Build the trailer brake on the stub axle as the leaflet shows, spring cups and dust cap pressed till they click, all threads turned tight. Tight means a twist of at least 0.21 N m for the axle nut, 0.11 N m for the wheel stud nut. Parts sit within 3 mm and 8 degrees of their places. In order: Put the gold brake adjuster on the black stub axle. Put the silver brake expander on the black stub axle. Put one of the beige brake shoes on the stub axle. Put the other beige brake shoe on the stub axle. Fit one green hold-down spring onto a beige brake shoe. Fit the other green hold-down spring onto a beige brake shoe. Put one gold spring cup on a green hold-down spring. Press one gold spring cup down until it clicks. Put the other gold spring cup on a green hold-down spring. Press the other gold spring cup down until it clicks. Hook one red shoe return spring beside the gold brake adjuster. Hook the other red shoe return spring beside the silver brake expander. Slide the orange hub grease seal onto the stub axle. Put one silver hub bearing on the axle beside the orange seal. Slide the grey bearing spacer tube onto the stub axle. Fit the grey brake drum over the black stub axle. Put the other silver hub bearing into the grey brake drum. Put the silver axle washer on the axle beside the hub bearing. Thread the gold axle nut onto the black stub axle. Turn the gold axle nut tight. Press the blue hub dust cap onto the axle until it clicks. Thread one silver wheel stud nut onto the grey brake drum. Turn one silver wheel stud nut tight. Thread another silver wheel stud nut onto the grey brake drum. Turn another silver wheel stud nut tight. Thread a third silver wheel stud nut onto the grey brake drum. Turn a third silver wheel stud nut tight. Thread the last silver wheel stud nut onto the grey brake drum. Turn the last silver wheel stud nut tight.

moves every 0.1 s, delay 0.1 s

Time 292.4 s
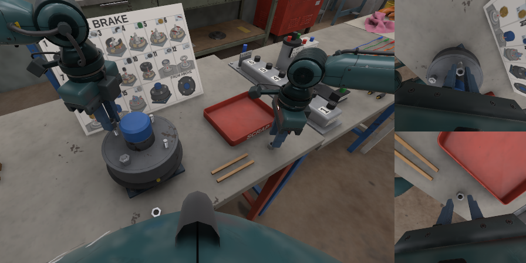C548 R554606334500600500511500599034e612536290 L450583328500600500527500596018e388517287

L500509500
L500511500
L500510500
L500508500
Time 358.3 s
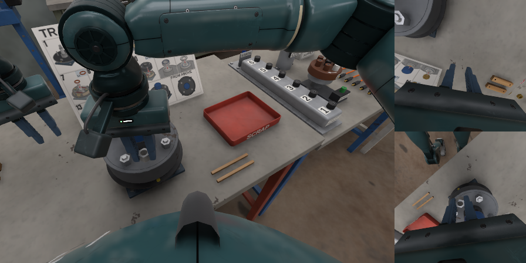C548 R476574303500600500401500485018e550523311 L415586322500600500422500437025e369533262

R493475554500484500500e489493497
R494486552500486500500e486495497
R494498547501488500500
R495512538501490500500
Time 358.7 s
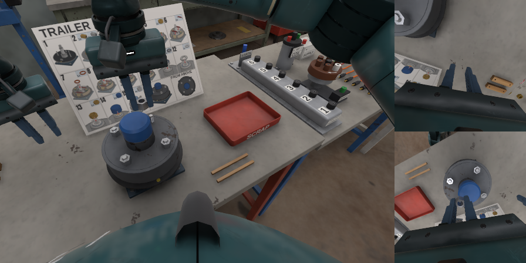C548 R473565326500600499407500463018e546520310 L415586322500600500422500437025e369533262

R496526528501491500500
R497532518501493500500
R499531510501495500500
R500524504
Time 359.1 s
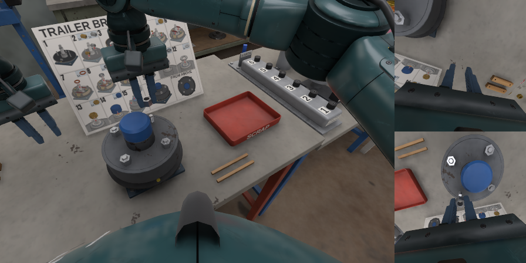C548 R471575337500600500412500452018e541526310 L415586321500600500422500437025e369533262

R500517501500499500500
R500509500
hold
R500500500
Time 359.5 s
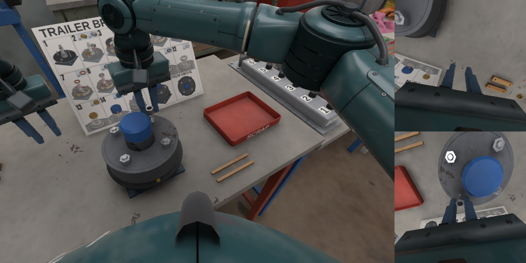C548 R471582338500600500413500450018e541531311 L415586322500600500422500437025e369533262

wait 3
R500501501501500501500
R499502501
R499504501
R499506500e499500500
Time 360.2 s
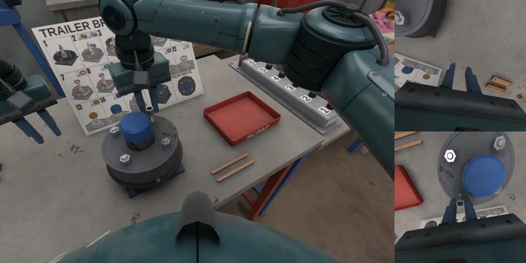C548 R471582338499600501413500450018e541531311 L415586322500600500422500437025e369533262

R500509500e501500500
R501511500
R500510500
R500507500
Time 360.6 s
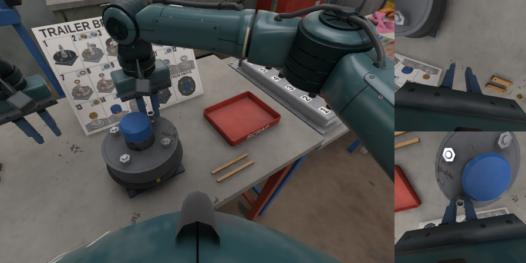C548 R471587338499600501413500450018e541532311 L415587322500600500422500437025e369533262

R500504500
hold
hold
R500501500500513500500
R500501500500527500500
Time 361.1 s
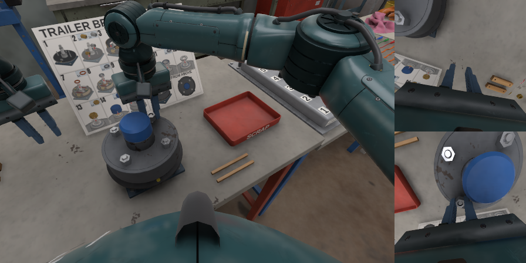C548 R471588338499600501413500450018e541533311 L415586322500600500422500437025e369533262

R500501500500540500500
R500501500500551499500e499496499
R500501500500556499500
R500501500501557499500
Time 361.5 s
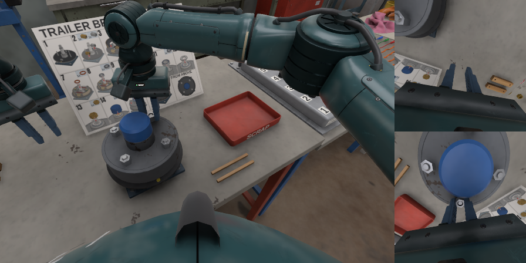C548 R471588338500600501401500516018e541532311 L415587322500600500422500437025e369533262

R500501500500556499500
R500501500500556499500e497496499
R500501500500556499500
R500501500500557499500
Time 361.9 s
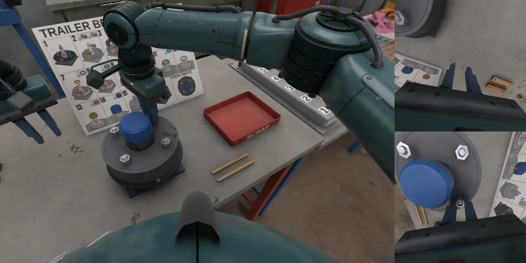C548 R471588338500600501439499579018e541531311 L415587322500600500422500437025e369533262

R500501500500556499500e498496499
R500501500500556499500
R500501500499556499500
R500501500499556499500e498497499
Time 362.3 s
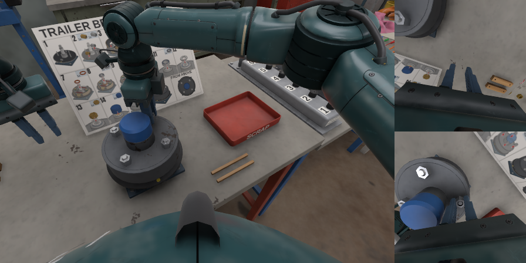C548 R471588338500600500530500595018e540530311 L415586322500600500422500437025e369533262

R500501500500556499500
R500501500500556499500
R500501500500557499500e499496499
R500501500500557499500
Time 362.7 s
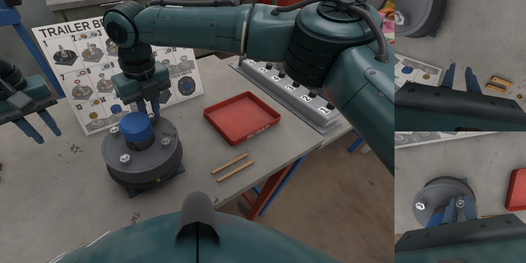C548 R471588338500600499587500550018e540529310 L415586322500600500422500437025e369533262

R500501500500556499500e500495499
R500501500500556500500
R500501500500555500500e500493499
R500501500500556499500
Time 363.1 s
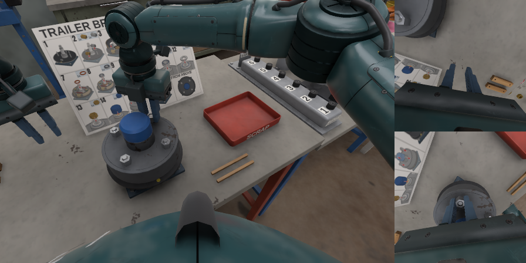C548 R471588338499600499594500466018e540527310 L415587322500600500422500437025e369533262

R500501500500557499500
R500501500500556499500e499493498
R499501500500557499500
R499501500500552499500
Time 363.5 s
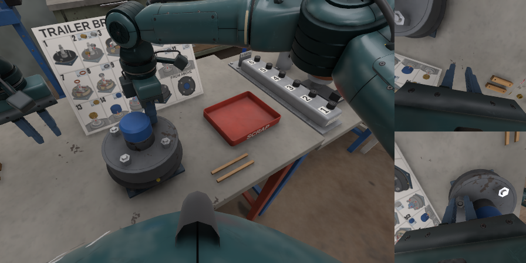C548 R471588338499600500535500406018e540523310 L415586322500600500422500437025e369533262

R499501500500531500500
R499501500500511500500
hold
hold
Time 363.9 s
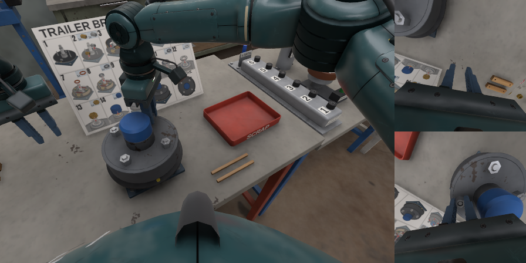C548 R471588338499600500486500401018e540522309 L415586322500600500422500437025e369533262

R500500500500500500500
hold
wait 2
R499500500500486500510
R499501500500472500507
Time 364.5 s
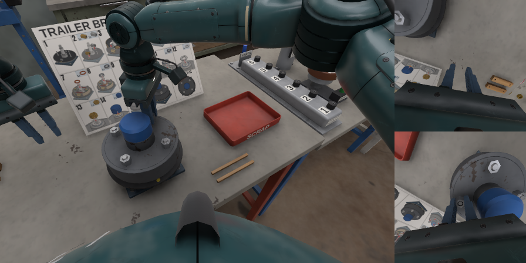C548 R471588338499600500488500401018e540522309 L415586322500600500422500437025e369533262

R499501500500460500500
R500500500500451500500e500505501
R501500500499447500500
R500500500499445500500
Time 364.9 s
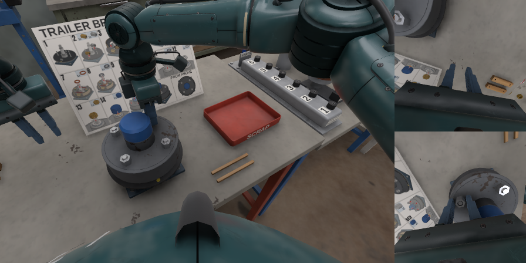C548 R471588338499600500551500414028e540525310 L415586322500600500422500437025e369533262

R500500500500445501500e500504501
R500500500500446501500
R500500501500446500500
R500500500500445500500e499503500
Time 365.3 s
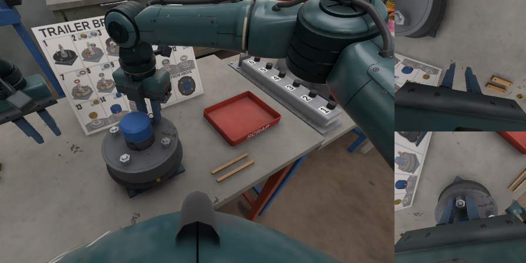C548 R471588338500600499600500491025e540528310 L415586322500600500422500437025e369533262

R500500500500446501500
R500500500500445501500
R501501500500446500500e499504501
R500500500500445500500
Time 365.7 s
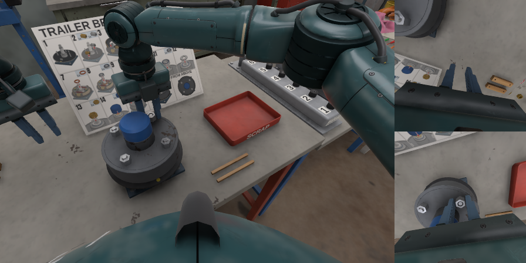C548 R471588338500600499580500560025e540529311 L415586322500600500422500437025e369533262

R500500499500446500500e500501500
R500500500500446500500
R500500501500445500500
R500501500499446500500e500502500
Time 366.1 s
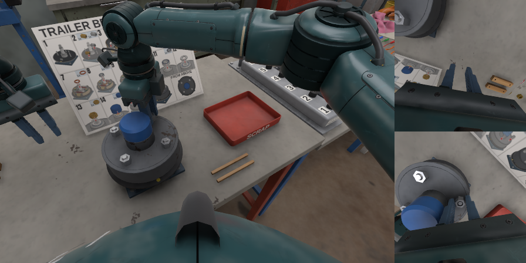C548 R471588338501600500510500600025e540530311 L415586322500600500422500437025e369533262

R500500500499446500500
R500499500500446501500
R500500500500445501500e501502501
R500501500500445501500
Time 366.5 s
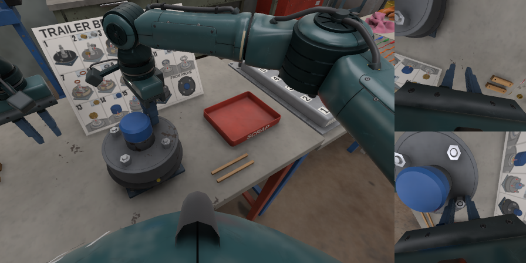C548 R471588338501600501433500574025e540532311 L415587322500600500422500437025e369533262

R500500500500445501500
R500500500500446500500e501500500
R500500500500446500500
R500500500500449500500
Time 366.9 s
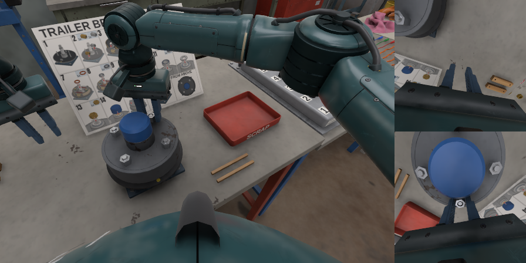C548 R471588338500600501400500500025e541533311 L415586322500600500422500437025e369533262

R500500500500469500500
R500500501
R500500500500498501500
R500500500
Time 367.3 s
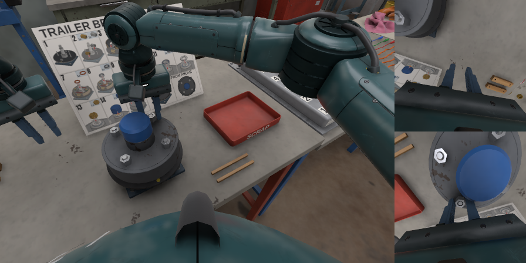C548 R471588338500600501407500462025e541534311 L415587322500600500422500437025e369533262

hold
R500500500500503500488
R500500500500513499500
R500500500500526499500e498496499
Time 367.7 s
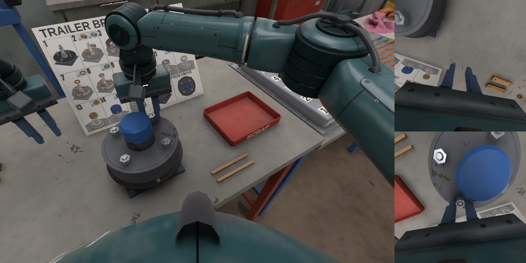C548 R471588338499600501406500466019e542534311 L415587322500600500422500437025e369533262

R500500500500539500500
R500500500500549500500
R500500500500554499500e498496499
R500500500500555499500
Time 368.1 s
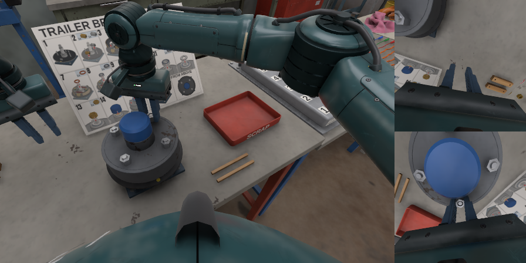C548 R471588338500600501404500528018e541533311 L415586322500600500422500437025e369533262

R500500500500554499500
R500500500500554499500e499497499
R500500500500555499500
R500500500500555499500
